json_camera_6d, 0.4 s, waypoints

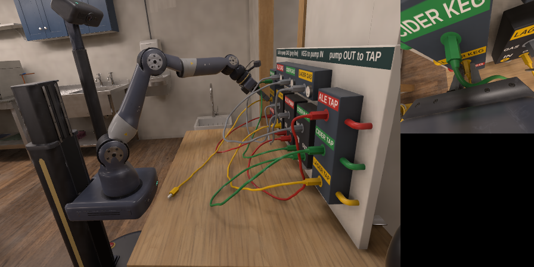R 297 -161 1007, 77 62 15, -10 36 -93, 17. Base. Camera 404, -10 -94 -34
{"arm": {"position": [0.297, -0.161, 1.007], "rotation": [0.627, -0.702, -0.336, -0.098, 0.357, -0.929], "gripper": 0.017}, "base": [0.000, 0.000, 0.000]}

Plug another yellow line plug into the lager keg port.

{"arm": {"position": [0.296, -0.162, 1.007], "rotation": [0.629, -0.702, -0.333, -0.094, 0.356, -0.930], "gripper": 0.032}, "base": [-0.001, 0.000, 0.000]}
